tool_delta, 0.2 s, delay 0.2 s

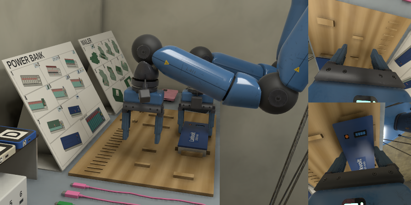R 158 397 1104, 3 100 -4, 98 -4 -17, 82. L -8 351 904, 0 100 0, -99 0 16, 72. Base. Camera 435, 2 28 96, 100 -7 0

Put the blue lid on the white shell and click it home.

R500499513500500500488 L500501500 B500500500
